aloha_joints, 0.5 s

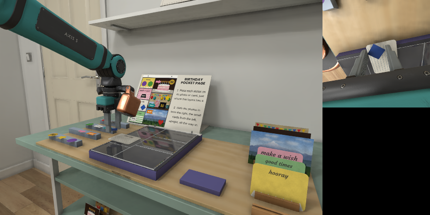R joints 12 -1 112 1 69 94, 615 -111 78, 0 1 -100, 96 -27 0, 39. Camera -8 -464 288, 95 26 -19, 26 -97 0
[0.201, -0.019, 1.951, 0.011, 1.208, 1.643, 0.36]

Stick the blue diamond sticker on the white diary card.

[0.317, -0.015, 1.983, 0.001, 1.173, 1.528, 0.33]
